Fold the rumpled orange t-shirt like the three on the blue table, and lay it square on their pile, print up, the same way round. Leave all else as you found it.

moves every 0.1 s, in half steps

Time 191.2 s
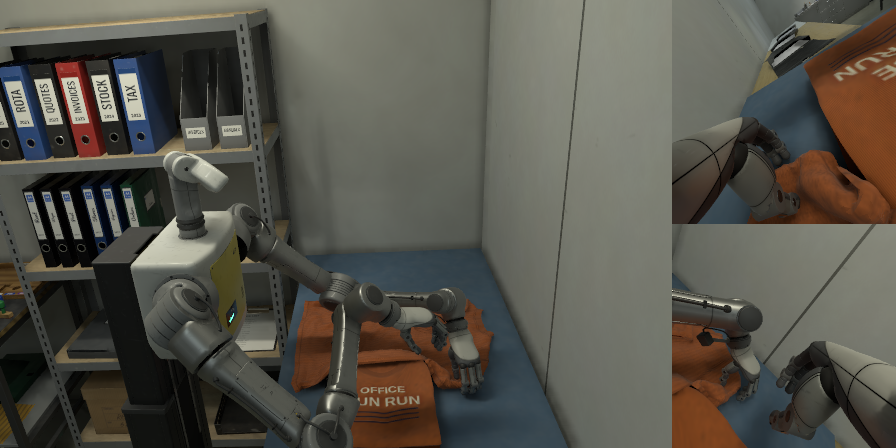C523 R540711543525597506594474521032t515527634i525575635m506575635r489575631e474706460 L569763567500600500475500597048t513481634i525417635m507417635r489417632e484715622

hold
hold
L497506500t500497500i500501500m500502500r500502500
Lt501494500i500505500m500505500r500505500
Lm500505500r500505500
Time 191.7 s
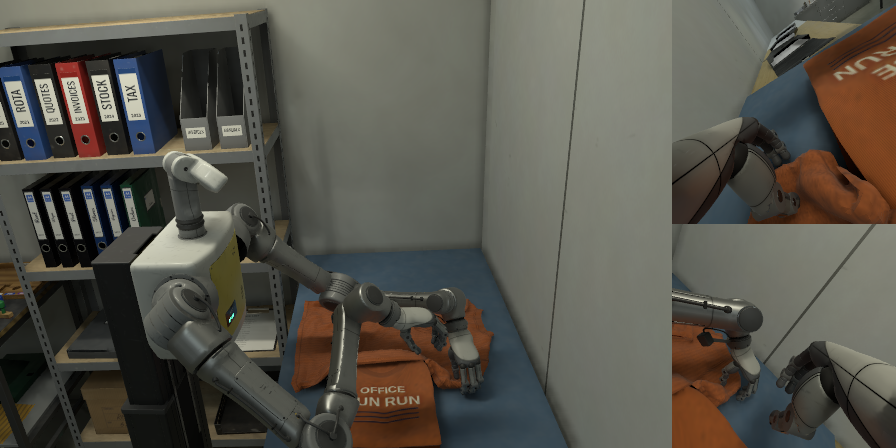C523 R540711543525597506594474521032t515527634i525575635m506575635r489575631e474706460 L569763567500600501475499597045t513480634i525419635m507419635r489419632e484715622

Li500505500m500505500r500505500
Lt501495500i500504500m500505500r500505500
Li500504500m500505500r500505500
Lt501495500i500504500m500505500r500505500
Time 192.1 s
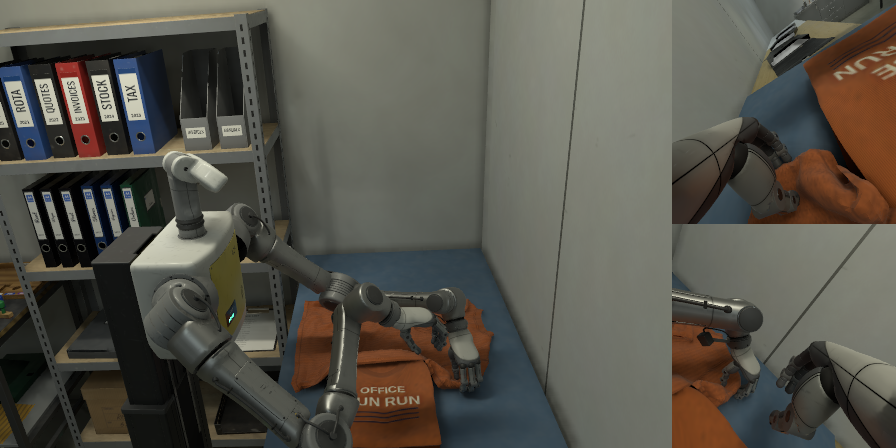C523 R540711543525597506594474521032t515527634i525575635m506575635r489575631e474706460 L569763567500600501475499597036t514478634i525425635m507426635r489425632e484715622

Lt501494500i500504500m500505500r500506500
Li500504500m500505500r500506500
Lt501494500i500504500m500505500r500506500
Lt501493500i500504500m500505500r500506500
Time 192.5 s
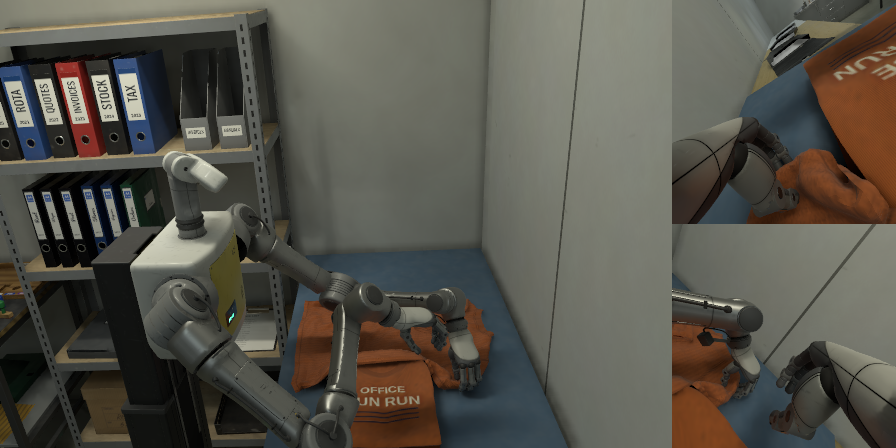C523 R540711543525597506594474521032t515527634i525575635m506575635r489575631e474706460 L569763567500600501475499597029t514476635i525430635m507432636r489433632e484715622

Lt500498500i500505500m500505500r500506500
Li500505500m500506500r500506500
Li500505500m500506500r500506500
Li500505500m500506500r500506500
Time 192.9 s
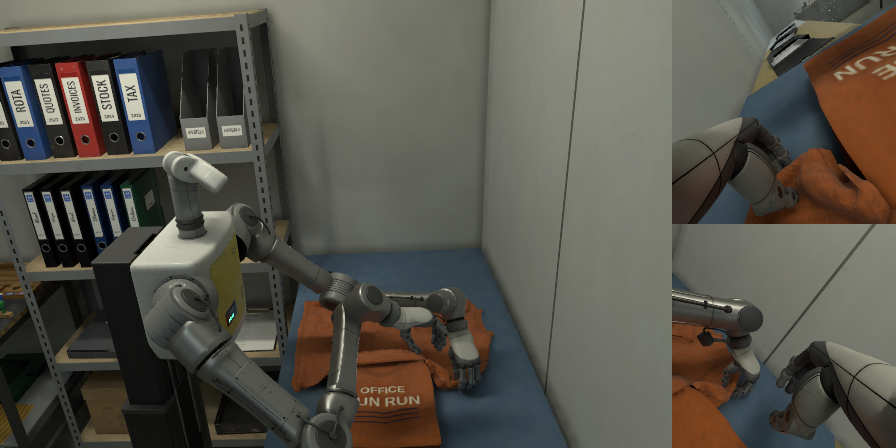C523 R540711543525597506594474521032t515527634i525575635m506575635r489575631e474706460 L569763567500600501475499597021t514475635i525436635m507440636r489440632e484715622

Li500505500m500506500r500506500
Li500505500m500506500r500506499
Li500505500m500506500
Li500506500
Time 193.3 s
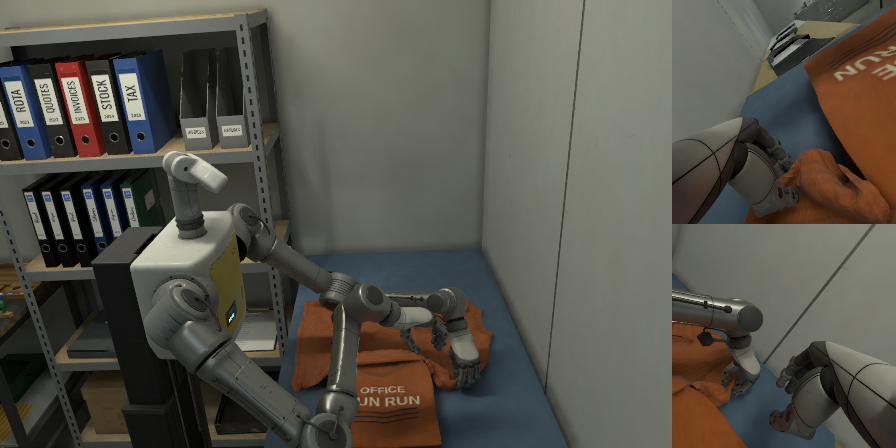C523 R540711543525597506594474521032t515527634i525575635m506575635r489575631e474706460 L569763567500600501475499597015t514475635i525442636m507447636r489448631e484715622

Li500506499r500501500
Lt501493499i499502499m500502499
Lt502478495i497508496m499505497
Lt504463488i496514493m499509494
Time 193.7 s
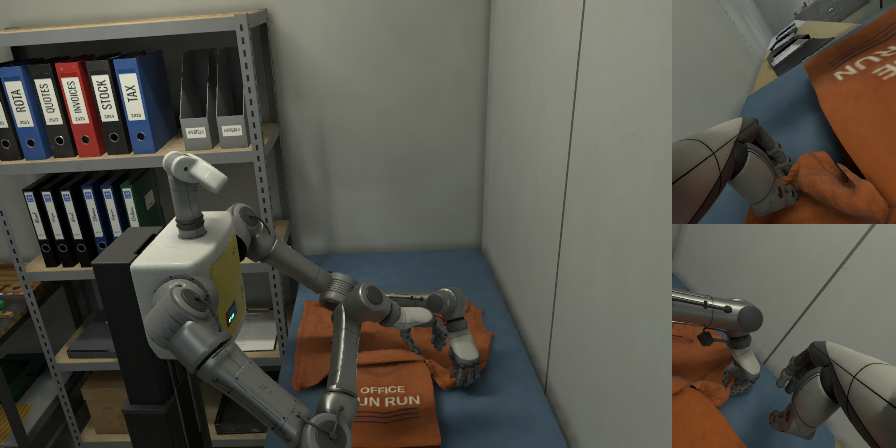C523 R540711543525597506594474521032t515527634i525575635m506575635r489575631e474706460 L569763567500600501475499597005t515470634i524448634m506450635r489448631e484715622

Lt505458482i495519490m499511493
Lt505461483
Lt505461482i495519490
Lt505461482i494520490
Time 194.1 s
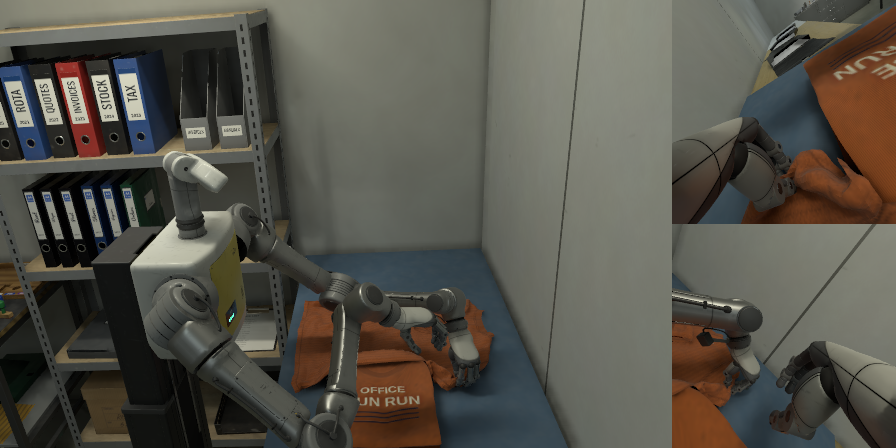C523 R540711543525597506594474521032t515527634i525575635m506575635r489575631e474706460 L569763567500600501475500597000t516465633i525449634m505449635r489448631e484715622

Lt505461482
Lt505461482i494521489
L496504499t505460481
L496494499t505460481
